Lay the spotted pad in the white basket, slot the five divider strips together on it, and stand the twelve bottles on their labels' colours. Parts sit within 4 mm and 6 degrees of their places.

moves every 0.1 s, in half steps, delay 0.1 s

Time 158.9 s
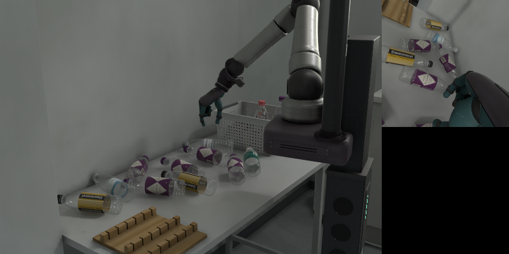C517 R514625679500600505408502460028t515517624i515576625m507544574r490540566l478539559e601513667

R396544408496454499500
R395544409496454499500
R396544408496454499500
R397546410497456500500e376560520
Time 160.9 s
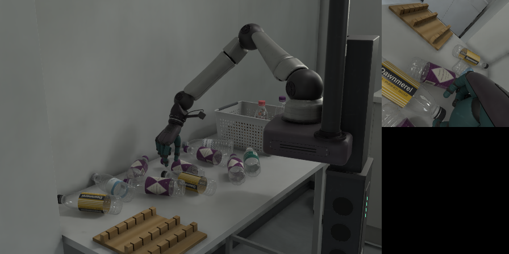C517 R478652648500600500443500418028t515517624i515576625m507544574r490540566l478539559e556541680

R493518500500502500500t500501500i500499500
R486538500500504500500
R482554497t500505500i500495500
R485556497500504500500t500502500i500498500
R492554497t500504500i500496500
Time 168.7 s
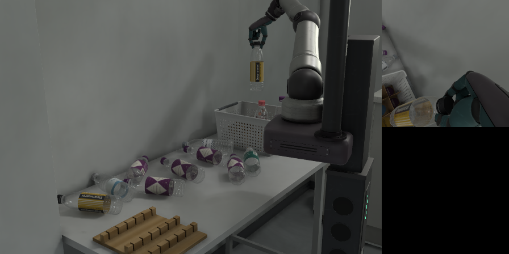C517 R575561775500599513402498519010t515528625i515563626m507544568r490541561l479540555e606532681

hold
hold
hold
hold
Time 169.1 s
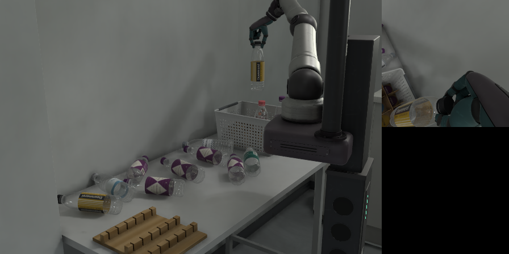C517 R575561776501599514402498520010t514528625i515563626m507544568r490541561l479540555e604534682

hold
R500496493
hold
hold
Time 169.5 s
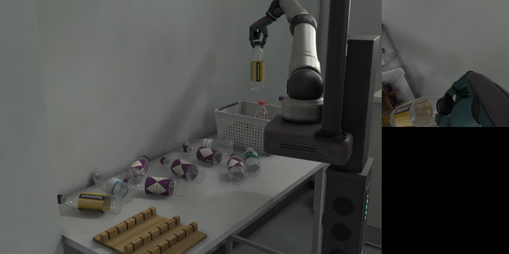C517 R575561776501599514402498520010t514528625i515563626m507544568r490541561l479540555e604533682

hold
R501498496
hold
Rt501506499
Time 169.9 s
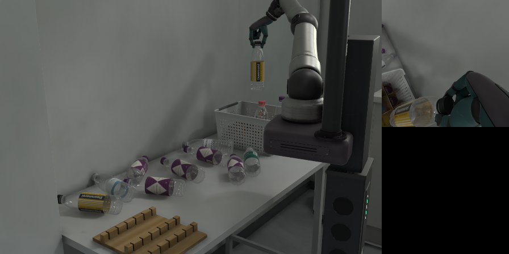C517 R575560775501599514402498520010t514528625i515563626m507544568r490541561l479540555e605533681

hold
hold
hold
hold
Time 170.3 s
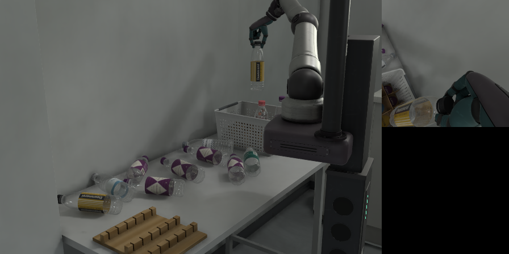C517 R575560775501599514402498520010t515529625i515563626m507544568r490541561l479540555e605532681

hold
R500524497504500501500
R498554496509500501500
R499590494
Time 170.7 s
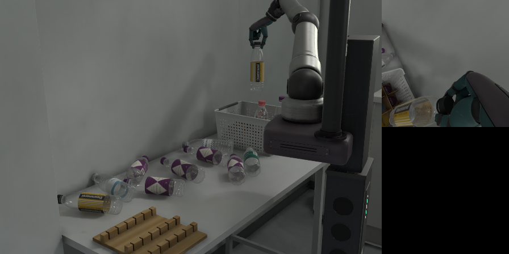C517 R575562775501599515402498520010t515529625i515563626m507544568r490541561l479540555e606532681

R502610494e555498480
R501624496
R501628496
R501620496
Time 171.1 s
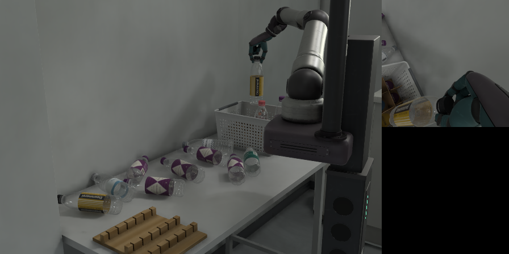C517 R575581775500599517402497520010t515529625i515563626m507544568r490541561l479540555e615530677

R501606496
R500592497
R500582497
R500584497
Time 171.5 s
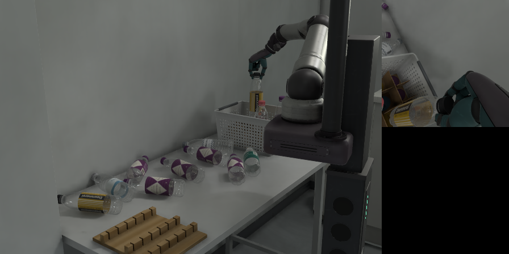C517 R575599775500598517402497520010t515529625i515563626m507544568r490541561l479540555e619535678

R502588497
R502588497
R501580498
R500564497
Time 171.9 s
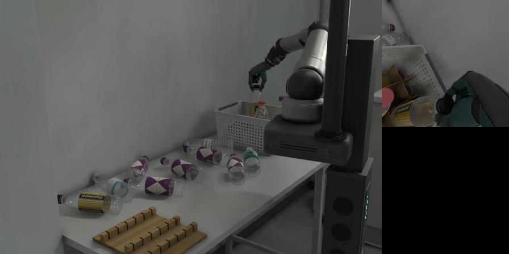C517 R575613775500599517402497520010t515529625i515563626m507544568r490541561l479540555e621540680

R500548497t501504499i501496499
R500526497t500501500i500499500
Rt500499500i500501500
Rt500497500i500503500
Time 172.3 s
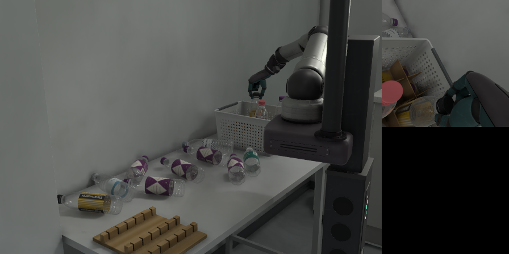C517 R575621775500598517402497520011t515528625i515564626m507544568r490541561l479540555e621544682

Rt500495500i500505500
Rt500488499i500512499m500500502r500500502l500500502
R500498497t500492499i499509499m500499503r500499503
Rt501496500i500505500m500500505
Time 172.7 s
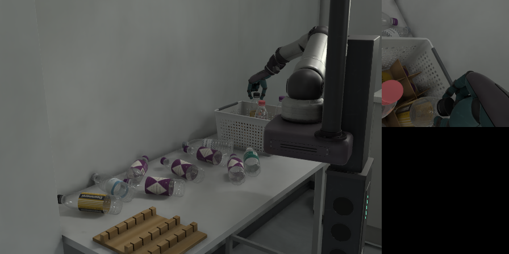C517 R575621775500598517402497520023t515520624i515572626m507543569r490541562l478540556e621545682

Ri500501500r500500502l500500502
Rt500501500r500500502
Rm499500501
Rl501500501
Rm500500501r500500501
hold
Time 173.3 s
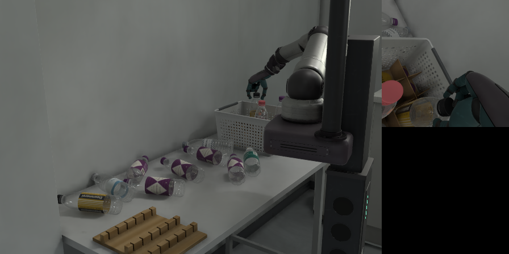C517 R575621775500598517402497520025t515519624i515575625m506543574r490540566l479540559e621545682

Rl500499501
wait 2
R500468497t500498500i500501500
R496438492500504500500
R476422476502514501500
R452432454500528503500
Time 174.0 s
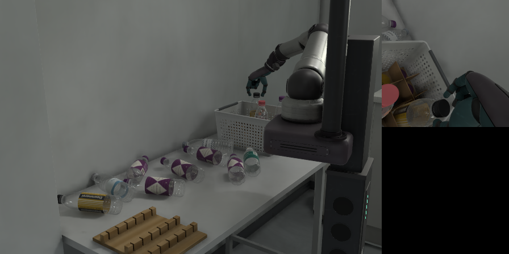C517 R575616775500598517402497521027t515517624i515576625m506543574r490540566l478539560e621542681

R433458436499538504500
R422478426497544505500
R420494422497548505500
R416498421498548503500
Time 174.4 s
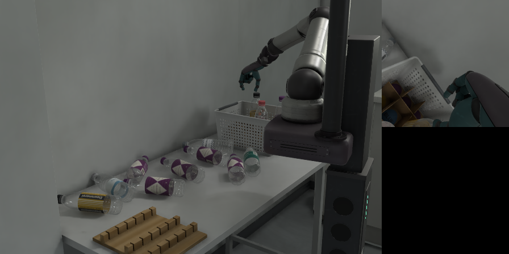C517 R564609765502599516409495541028t515517624i515576625m506543574r490540566l478539560e619527673

R416500421498548503500
R416500421498548503500
R417500423499548504500
R419498424499548504500
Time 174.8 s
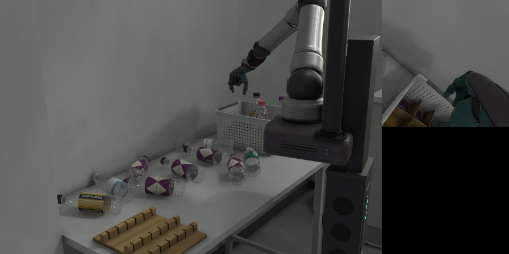C517 R550609752504599514424494564028t515517624i515576625m506543574r490540566l478539560e607512665

R422498426499546504500
R427498429498544503500
R433500436498540503500
R438502439498538503500e359482426
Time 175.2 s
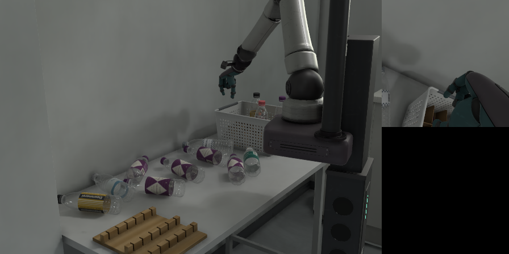C517 R537610740505599512443493582028t515517624i515576625m506543574r490540566l478539560e584502655

R440506443499536504500e363496424
R440510443500538503500e361508420
R438514442499538502500e358520413
R435520440499540502500e355534403
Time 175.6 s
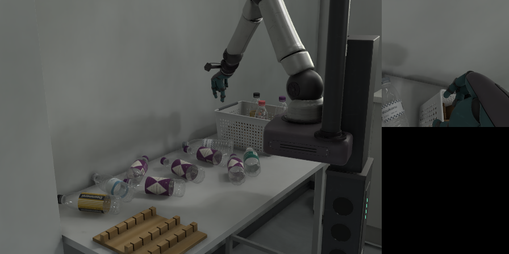C517 R527611731505599510462493592028t515517624i515576625m506543574r490540566l478539560e561500643

R430526436498544503500e350552393
R426532431499546504500
R425534430499548504500
R423536429499548504500
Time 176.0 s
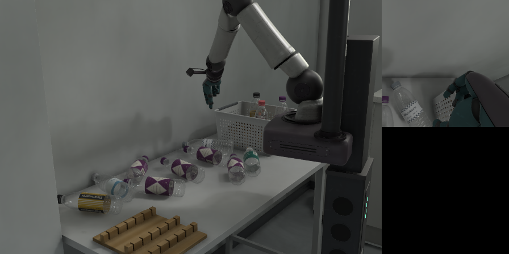C517 R515616720505600507486494599028t515517624i515576625m506543574r490540566l478539560e537507627

R422538430499548504500
R423540429499548504500
R425540430498548503500
R425542430498548503500
